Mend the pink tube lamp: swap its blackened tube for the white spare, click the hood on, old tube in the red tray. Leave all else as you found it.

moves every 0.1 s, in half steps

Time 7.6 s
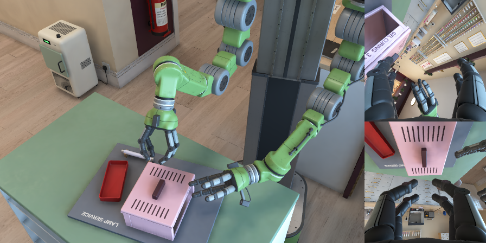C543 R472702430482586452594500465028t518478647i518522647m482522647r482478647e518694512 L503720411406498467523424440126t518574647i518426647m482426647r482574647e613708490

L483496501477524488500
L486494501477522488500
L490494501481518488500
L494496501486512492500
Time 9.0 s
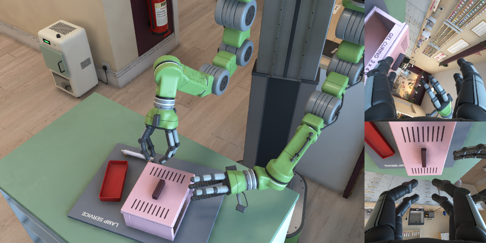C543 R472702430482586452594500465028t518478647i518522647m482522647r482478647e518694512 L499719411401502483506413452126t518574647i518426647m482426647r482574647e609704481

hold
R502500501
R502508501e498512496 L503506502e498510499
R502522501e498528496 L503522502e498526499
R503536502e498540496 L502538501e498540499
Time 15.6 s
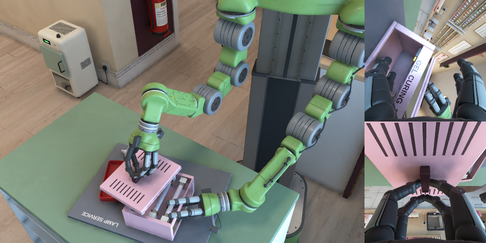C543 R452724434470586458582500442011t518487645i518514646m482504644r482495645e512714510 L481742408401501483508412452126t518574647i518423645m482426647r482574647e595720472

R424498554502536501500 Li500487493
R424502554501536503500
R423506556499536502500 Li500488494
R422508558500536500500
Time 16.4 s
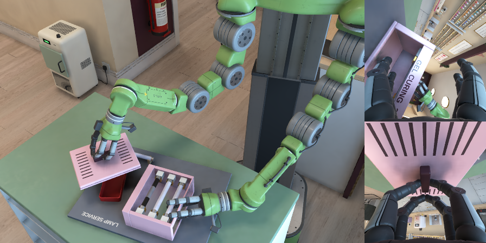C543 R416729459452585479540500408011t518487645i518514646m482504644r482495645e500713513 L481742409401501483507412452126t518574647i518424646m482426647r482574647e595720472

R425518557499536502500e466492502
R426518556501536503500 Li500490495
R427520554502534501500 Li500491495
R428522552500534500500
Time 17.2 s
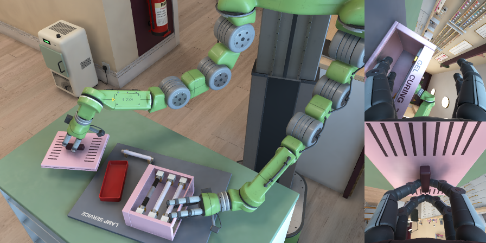C543 R384741483448585507486500401011t518487645i518514646m482504644r482495645e483708513 L481742409401501483507412452126t518574647i518425646m482426647r482574647e595721472

R473542521499530502500
R485542512499526502500 Li500492496
R494538506500518500500
R499532502500510500500t500534478i500451460
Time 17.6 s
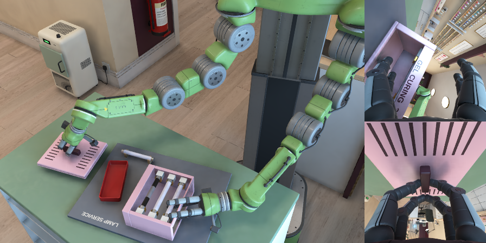C543 R379751487450585517467500406011t518487645i518514646m482504644r482495645e478706511 L481742409401501483507413452126t518574647i518425646m482426647r482574647e595721472

R502528501
R504524500
R504514500 Li500492496
hold
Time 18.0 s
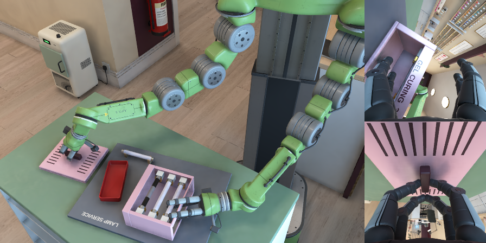C543 R379756487450585518465500406011t518487645i518514646m482504644r482495645e478708511 L481742409401501483507413452126t518574647i518425646m482426647r482574647e595721472

Li500492497
hold
Rt500527485i500460473m500465473r500536473
Rt500510496i500484494m500486493r500514493 Li500493497
Rt500499500i500500501m500500501r500500501
Rt500499500i500501500m500501500r500499500 Li500493496
Rt500499499i500501499m500501499r500499499
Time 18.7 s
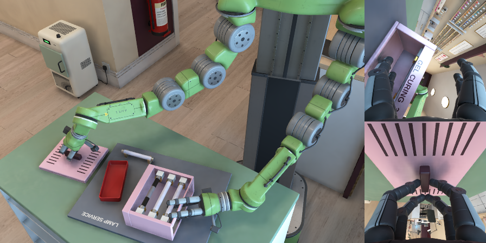C543 R379756486450585518466500406016t518484646i518516647m482506645r482493646e478708511 L481742409401501483507413452126t518574647i518426647m482426647r482574647e595721472

Rt500499499i500501499m500501499r500499499
Rt500495500i500505500m500506500r500494500
Rt500487501i500513500m500517501r500483501
Rt500483501i500516500m500523501r500478501 Li500493497
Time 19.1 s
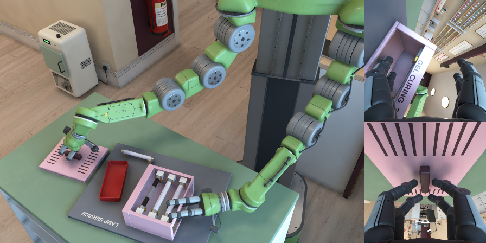C543 R379756487450585518466500406033t518475646i518524646m482517646r482482646e478708511 L481742409401501483507413452126t518574647i518426646m482426647r482574647e595721472

Rt500482501i500518500m500524501r500477501
Rt500486501i500514501m500519501r500482501
Rt500493500i500508500r500489500
Rt500499500i500503500
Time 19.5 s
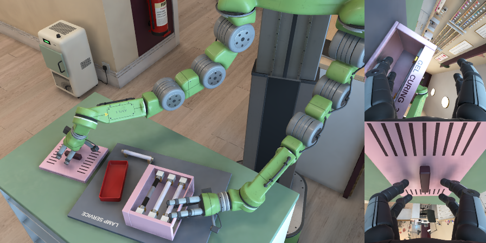C543 R379756487450585518466500406065t518459647i518540647m482539647r482461647e478708511 L481742409401501483507413452126t518574647i518426646m482426647r482574647e595721472

hold
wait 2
R503494502
R508474498500498500500 Li500493498
R517456496501494498500
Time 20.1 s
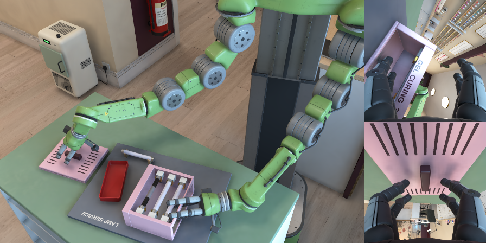C543 R379754486450585518466500406064t518460647i518540647m482540647r482460647e479708511 L481742409401501483507413452126t518574647i518425646m482426647r482574647e595721472

R522454495503484495500
R527464491506472490500 Li500494497
R539466482507468488500
R554464472507466488500
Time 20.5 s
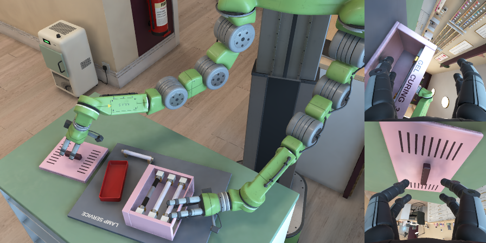C543 R385746483453587512484505401064t518460647i518540647m482540647r482460647e482707512 L481742409401501483507413452126t518574647i518426647m482426647r482574647e595721472

R569462465507466488500 Li500493496
R574462459508466486500
R576464457508468486500
R576470457508468486500e529480487 Le498502499
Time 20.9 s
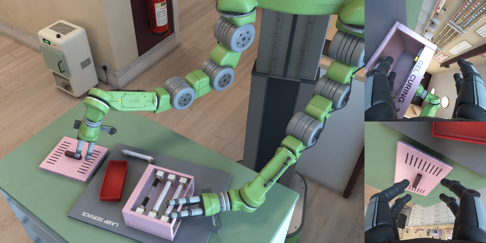C543 R400738475458591506510511401064t518460647i518540647m482540647r482460647e488707510 L481742409401501483507413452126t518574647i518426646m482426647r482574647e595721472

R574478456508466486500
R570482454508466486500
R569488453508466486500
R567490452507466488500
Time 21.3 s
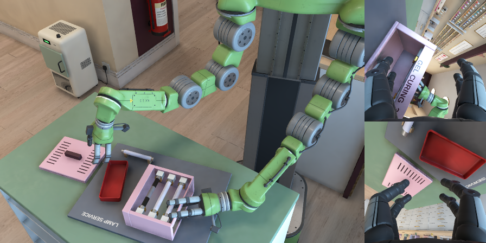C543 R416734464466594502537515408064t518460647i518540647m482540647r482460647e494703507 L481742409401501483507413452126t518574647i518426646m482426647r482574647e595721473

R567494452507466488500
R564496453508466486500
R564498453508466486500
R562498453507468488500 Li500494498
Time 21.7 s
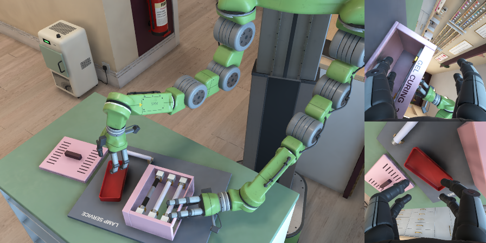C543 R430734453475597500561516422064t518460647i518540647m482540647r482460647e498700503 L481742409401501483507413452126t518574647i518426646m482426647r482574647e595721473

R563500452507468488500
R563500452506466487500
R562500453506466487500
R562500453507466488500
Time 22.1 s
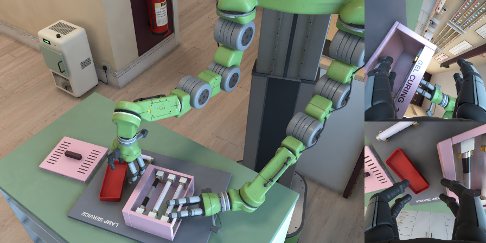C543 R444734442484599500580513441064t518460647i518540647m482540647r482460647e502696498 L481742409401501483507413452126t518574647i518426647m482426647r482574647e595721473

R562502453507468488500e511470471 Le499502497
R558502456507470488500
R545500464505476491500
R532500478501482494500 Li500495497
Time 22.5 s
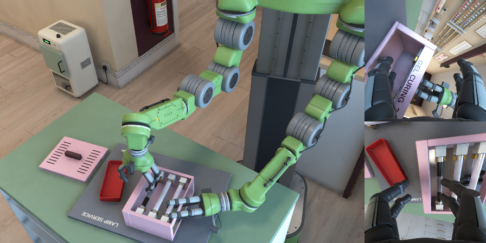C543 R456735433491600503592509461064t518460647i518540647m482540647r482460647e504691492 L481742409401501483507413452126t518574647i518426647m482426647r482574647e595721473

R519498488500490496500
hold
R504498500500498500500
hold
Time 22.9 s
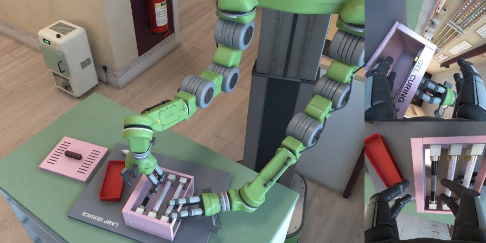C543 R458735431493600503594507466064t518460647i518540647m482540647r482460647e504690491 L481742409401501483507413452126t518574647i518426646m482426647r482574647e595721473

hold
Li500494498
R502500501
R503512502500502500500
R502526504
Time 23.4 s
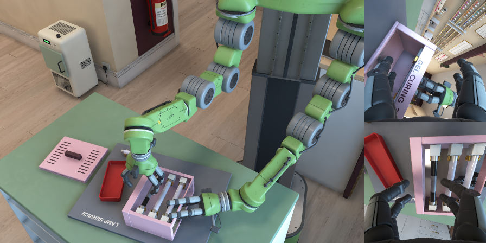C543 R458737431493600503593507465064t518460647i518540647m482540647r482460647e505691491 L481742409401501483507413452126t518574647i518426647m482426647r482574647e595721473

R502534504
R501534503
R501532503
R499522502499500502500
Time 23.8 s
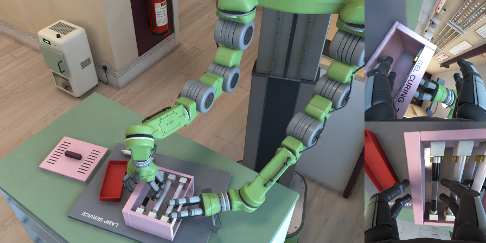C543 R458745431493600503593507465064t518460647i518540647m482540647r482460647e505696492 L481742409401501483507413452126t518574647i518426647m482426647r482574647e595721473

R499514502502500508500
R499508502505500515500 Li500495498
R501502503508500521500
R503496502509500527500
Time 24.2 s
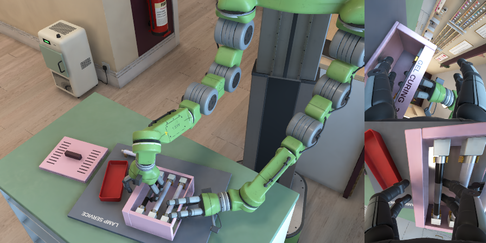C543 R456746432481598507592520466063t518460647i518539647m482539647r482460647e507698492 L481742409401501483507413452126t518574647i518426647m482426647r482574647e595721473

R504492500511500532500
R506490501512500533500i500501500m500502500
R504490500512500531500
R504494500511500528500m500500499
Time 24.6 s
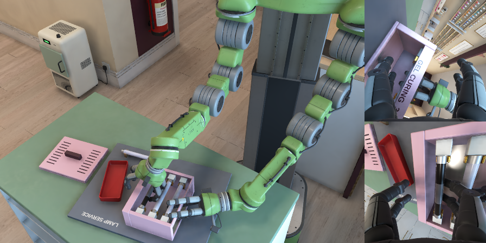C543 R456743432460591515585542468064t518460647i518540647m482540647r482460647e513700491 L481742409401501483507412452126t518574647i518426647m482426647r482574647e595721473

R504498500507500519500 Li500495497
hold
hold
hold
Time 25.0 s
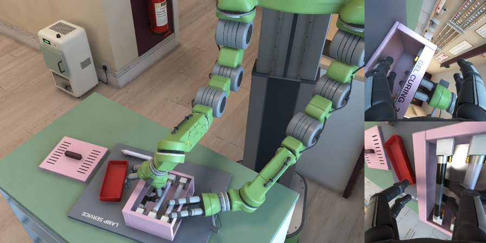C543 R456743432456588516582547469063t518460647i518539647m482539646r482460647e515701491 L481742409401501483507412452126t518574647i518426646m482426647r482574647e595721473

hold
Rm500503500
R504502500497500493500
R503506502492502479500 Li500494498
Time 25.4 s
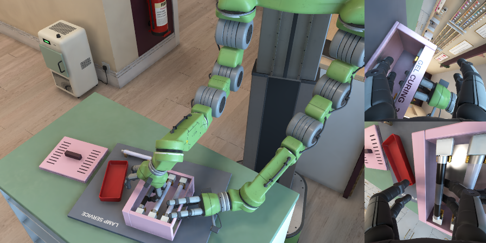C543 R456744432459590515584543468063t518460647i518539647m482538646r482460647e515701491 L481742409401501483507412452126t518574647i518426646m482426647r482574647e595721473

R503506502489502468500i500502500
R504506500488500467500m500504500
R503502499487500468500
R504498500488500469500i500502500
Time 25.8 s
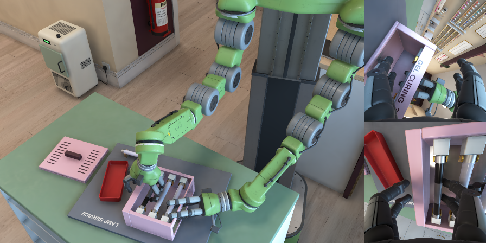C543 R457745431483598506592518465064t518460647i518540647m482540647r482460647e508699492 L481742409401502483507412452126t518574647i518426647m482426647r482574647e595721473

R507488500491500476500
R507480500495500485500m500503500
R506472501497500493500i500499500m500499500
R504464500i500499500m500498500
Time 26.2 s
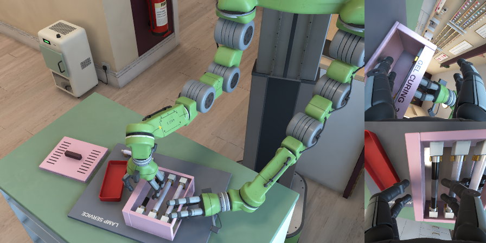C543 R458741431493600503593507464064t518460647i518541647m482542646r482460647e505695492 L481742409401501483507413452126t518574647i518426647m482426647r482574647e595721473

R504468500
R504482500500500500500
hold
hold
hold
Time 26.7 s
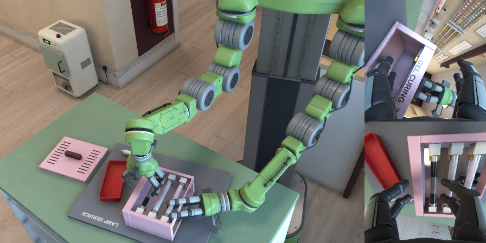C543 R458738431493600503593507464064t518460647i518540647m482541646r482460647e505693491 L481742409401501483507413452126t518574647i518426647m482426647r482574647e595721473

R503498502497500501500t500506500i500494500m500494500r500506500 Li500495498
R506498501493500503500t500511500i500489500m500489500r500511500
R506498501491500504500t500512500i500488500m500488500r500512500
R506496501490500505500t500512500i500488500m500488500r500512500
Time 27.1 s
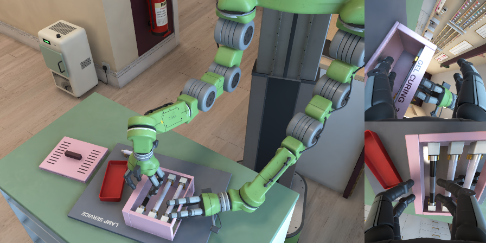C543 R459738430491600498593507464042t518472647i518530647m482530647r482471647e506695493 L481742409401501483507413452126t518574647i518426647m482426647r482574647e595721473

R509496501488498504500t500513500i500488500m500488500r500512500e513516517 Le499502497
R510496499487498506500t500506500i500489500m500489500r500511500
R509496501486500508500t500505500i500495500m500495500r500505500
R511498502485500505500m500499500
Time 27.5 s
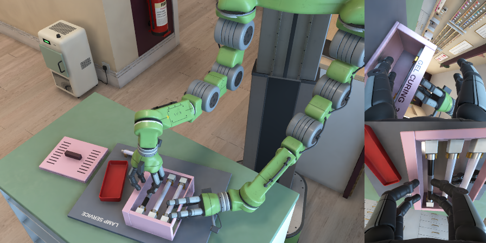C543 R460737430486598487593508464021t518482647i518519647m482519647r482481647e509700498 L481742409401501483507413452126t518574647i518426647m482426647r482574647e595722473

R512496500485498505500t500508498i500491497m500491497r500509497
R510496499484498507500t500501500i500498500m500498500r500502500
R509498501487498506500
R509498501488500504500r500497501
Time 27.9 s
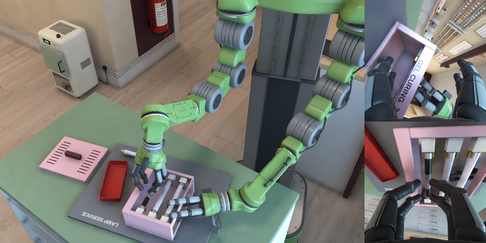C543 R462737430483596477593508464016t518484647i518516646m482517646r482484646e512706503 L481742409401501483507413452126t518574647i518426647m482426647r482574647e595722473

R507496500490500505500
R506498501491498504500
R506502501492498505500
R506508501493500503500
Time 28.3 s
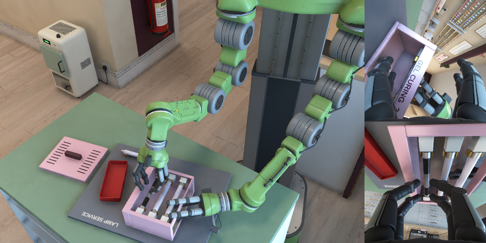C543 R463737429480593470593509464017t518483647i518517647m482517647r482483646e514710506 L481742409401501483507413452126t518574647i518426647m482426647r482574647e595722473

R504516500
R502522501
R502522501
R502518501 Li500495497
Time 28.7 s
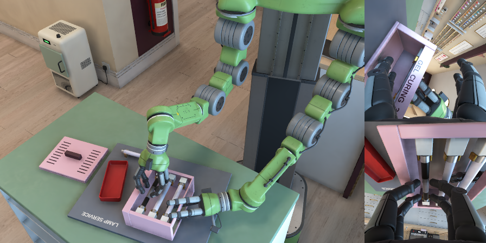C543 R463742429480593469593508464017t518483647i518517647m482517647r482483646e515713507 L481742409401501483507413452126t518574647i518426647m482426647r482574647e595722473

R503512502
R503508502t500499500
hold
Rt500498500 Li500494498
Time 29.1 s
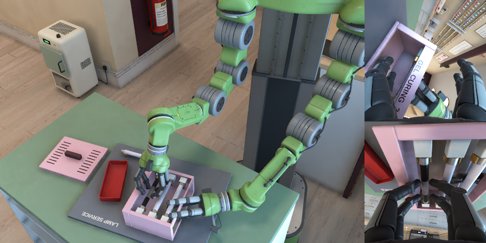C543 R463743429480593469593508464015t518484646i518516647m482517647r482483646e516714508 L481742409401501483507413452126t518574647i518426646m482426647r482574647e595722473

hold
Ri500502500
Rt500501501i500498500m500497500r500502500
Rt500503501i500496500m500495500r500505500
Rt500504500
Rt500499500i500501500m500495500r500505500
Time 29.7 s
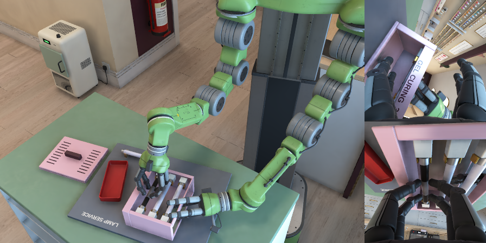C543 R463743429480593469593508464013t518486647i518515647m482513647r482487647e516714508 L481742409401501483507413452126t518574647i518426646m482426647r482574647e595722473

Rm500495500r500505500
Rm500495500r500505500
Rm500495500r500505500
Rm500495500r500505500
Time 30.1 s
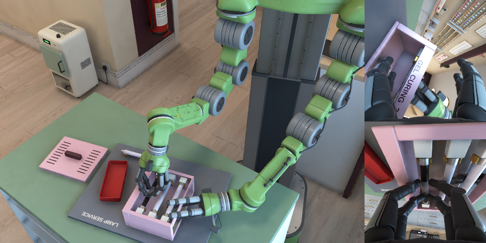C543 R463743429480593469593508464013t518485647i518515646m482508647r482492647e516714508 L481742409401501483507413452126t518574647i518426647m482426647r482574647e595722473

Rt500505498i500494498m500494497r500506497
Rt500507497i500490496m500491495r500509495
Rt500506498i500492497m500492496r500507496
R502498501i500492497m500492496r500508496
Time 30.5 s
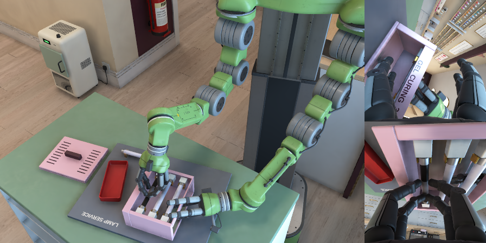C543 R463743429480593469593508464012t518486646i518514646m482507646r482493646e516714508 L481742409401501483507413452126t518574647i518426647m482426647r482574647e595722473

Rr500507497
R502494501
R503490502m500494497
R503482502
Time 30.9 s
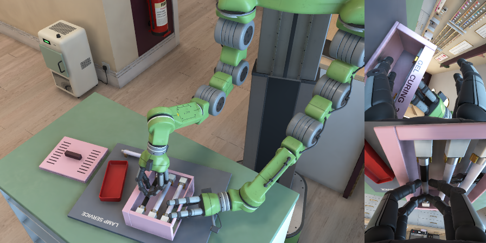C543 R463742429480593469593508464012t518486646i518514646m482506646r482494646e516714508 L481742409401501483507413452126t518574647i518426647m482426647r482574647e595722473

R502476501t500507498i500491497m500492497r500508497
R502474501t500508497i500489496m500490496r500509496
R502476501t500509496i500488495m500489495r500511495
R503484499t500510496i500486495m500488494r500512494
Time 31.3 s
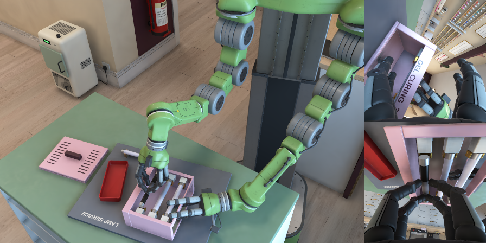C543 R463737429480593469593508464011t518487646i518514646m482506646r482494646e515712507 L481742409401501483507413452126t518574647i518426647m482426647r482574647e595722473

R502490501t500510496i500485494m500486494r500513494
Rt500511495i500484493m500485493r500514493
Rt500512495i500483493m500484492r500516492
Rt500513494i500481492m500483491r500517491
hold
R502494501
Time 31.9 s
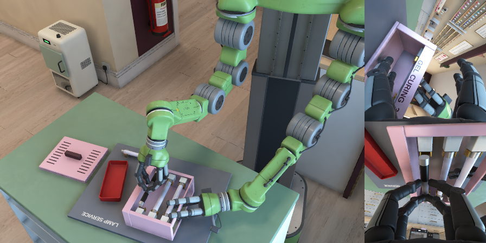C543 R463736429480593469593508464010t518487646i518513646m482505646r482494645e515711506 L481742409401501483507413452126t518574647i518426647m482426647r482574647e595722473

R497474505500498500500
R485458512499494497500
R457474532498486492500
R431498551496482488500
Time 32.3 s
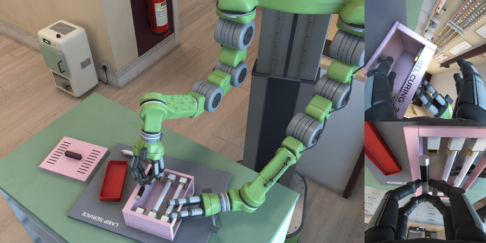C543 R458731433484593468595506469010t518487646i518513646m482505646r482494645e511707507 L481742409401501483507413452126t518574647i518426647m482426647r482574647e595722473

R420516561496482488500
R423526565495482490500
R429532569495484492500
R434534570495486492500
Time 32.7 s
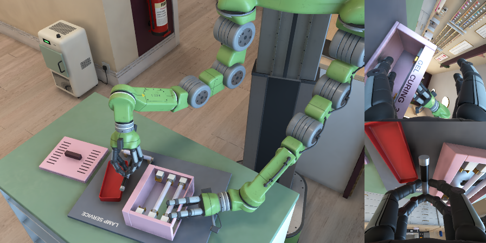C543 R441736446497593463598496482010t518487646i518513646m482505646r482494645e500707513 L481742409401502483507413452126t518574647i518426647m482426647r482574647e595722473

R439538568497486493500
R443536566497488493500
R456528553499492494500
R471518536499494497500
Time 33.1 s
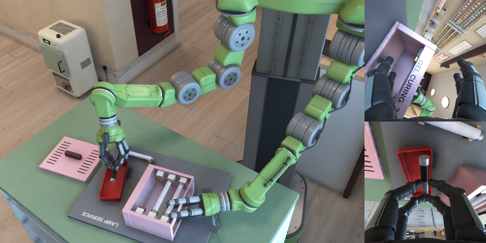C543 R429744460506592461599490491010t518487646i518513646m482505646r482494645e492707518 L481742409401502483507413452126t518574647i518426647m482426647r482574647e595722473

R486510519498496499500
R495502509
R501500503
R503498502502500501500
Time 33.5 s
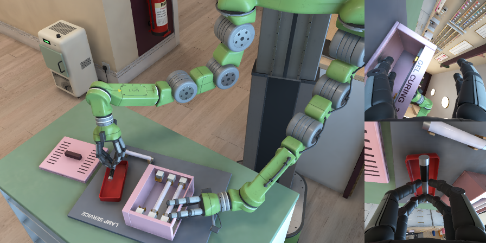C543 R426746463507592460599489493010t518487646i518513646m482505646r482494645e490706520 L481742409401501483507413452126t518574647i518426647m482426647r482574647e595722473

hold
hold
R501506479
R500514462
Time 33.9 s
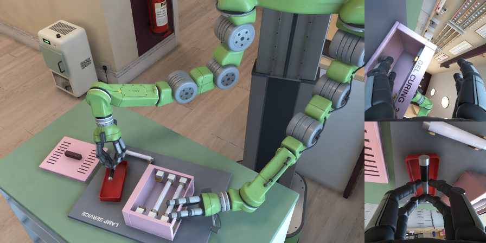C543 R426747461507592461599489493010t518487646i518513646m482505646r482494645e490706518 L481742409401501483507413452126t518574647i518426647m482426647r482574647e595722473

R499520464
R500522474
R502524485
R503526495
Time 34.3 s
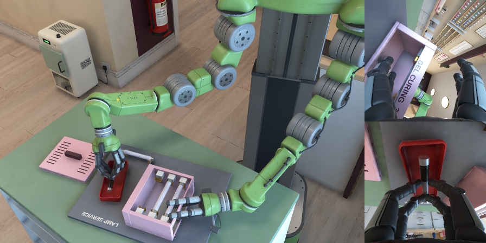C543 R426752455507592461599490493010t518487646i518513646m482505646r482494645e489707515 L481742409401501483507413452126t518574647i518426647m482426647r482574647e595722473

R503526499
R502524501
R503514502
hold
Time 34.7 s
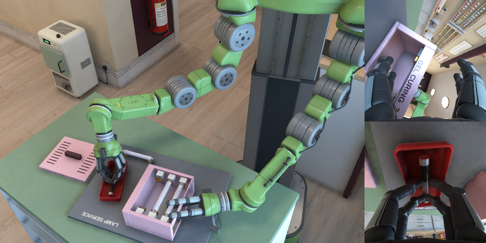C543 R426757454507592461599490493010t518487646i518513646m482505646r482494645e489710515 L481742409401501483507413452126t518574647i518426647m482426647r482574647e595722473

hold
R502498501t500510496i500486494m500487494r500513494
Rt500503499i500495498m500495498r500505498
Rt500499500i500501500m500501500r500499500
Rt500499500i500501500m500501500r500499500
